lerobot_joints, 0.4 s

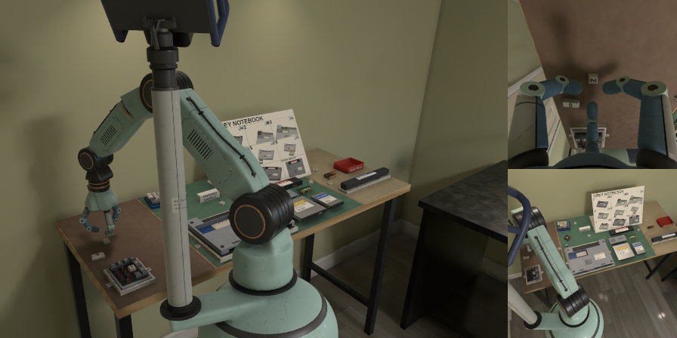R joints -40 39 92 -7 44 147, 401 357 895, 0 0 -100, -21 -98 0, 32, tips 0 -24 132, 21 12 132, -21 12 132. Torso joints 283. Base. Camera -849 326 1617, 86 -32 -39, -33 -94 3
{"j1.pos": -40.5, "j2.pos": 38.6, "j3.pos": 92.1, "j4.pos": -7.0, "j5.pos": 43.8, "j6.pos": 147.4, "grip.pos": 23, "thumb_x.pos": 0.0, "thumb_y.pos": -24.2, "thumb_z.pos": 132.4, "index_x.pos": 21.1, "index_y.pos": 12.3, "index_z.pos": 132.2, "middle_x.pos": -20.8, "middle_y.pos": 11.8, "middle_z.pos": 132.4, "t1.pos": 282.6, "forward.pos": 0.0, "left.pos": 0.0, "turn_left.pos": 0.0}

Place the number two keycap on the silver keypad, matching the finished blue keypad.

{"j1.pos": -40.2, "j2.pos": 40.3, "j3.pos": 92.1, "j4.pos": -7.2, "j5.pos": 42.0, "j6.pos": 147.4, "grip.pos": 23, "thumb_x.pos": 0.0, "thumb_y.pos": -24.3, "thumb_z.pos": 132.4, "index_x.pos": 21.2, "index_y.pos": 12.5, "index_z.pos": 132.1, "middle_x.pos": -20.9, "middle_y.pos": 12.0, "middle_z.pos": 132.4, "t1.pos": 282.6, "forward.pos": 0.0, "left.pos": 0.0, "turn_left.pos": 0.0}
